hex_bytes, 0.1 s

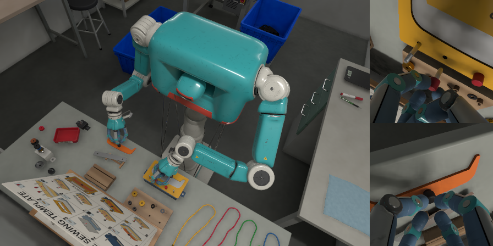R -246 966 516, 5 86 -50, 8 -51 -86, 14, tips 0 -14 123, 14 0 123, 0 14 123, -14 0 123. L -47 927 316, -50 79 -34, 65 61 46, 0, tips 0 -23 85, 10 0 120, 0 -18 123, -10 0 120. Base. Camera 1855, 6 83 55, 100 -8 0

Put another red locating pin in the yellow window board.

800800800800800800E2580080080080080080080080080080080080080F81C8197F5809805FFF800800800800800800800800800800800800800800800
